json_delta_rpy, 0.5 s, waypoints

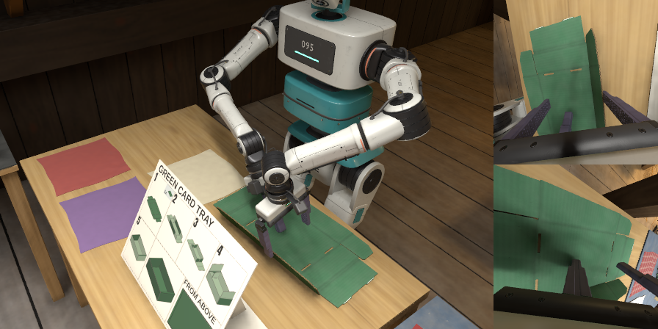R 408 202 16, -2 52 -85, -4 85 52, 0. L 453 278 70, -22 -1 -98, 97 4 -22, 128. Base. Camera 1053 871 920, -50 -64 -59, -79 62 0

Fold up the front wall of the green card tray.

{"right": {"position": {"x": 1.3, "y": -0.5, "z": -17.9}, "rotation": {"roll": -1.0, "pitch": -0.1, "yaw": -0.3}}, "left": {"position": {"x": -36.6, "y": -0.1, "z": -3.0}, "rotation": {"roll": -0.2, "pitch": 1.1, "yaw": -0.1}}, "base": {"forward": -0.1, "left": 0.0, "turn_left": 0.0}}
